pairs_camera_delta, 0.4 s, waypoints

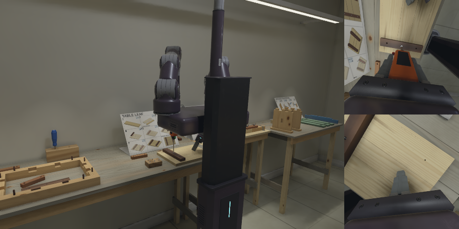R 155 242 1645, -42 87 26, 20 -19 96, 0. L 12 100 1517, -2 98 20, 56 18 -81, 46. Base. Camera 1414, 2 -98 -20

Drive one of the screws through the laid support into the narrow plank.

R: position x=-1 y=+7 z=+1 rotation rx=-0.2 ry=+0.1 rz=-0.1 grip=+1 | L: position x=-1 y=+10 z=+1 rotation rx=+0.0 ry=+0.1 rz=+0.0 grip=-10 | base forward=+0 left=+0 turn_left=+0.0
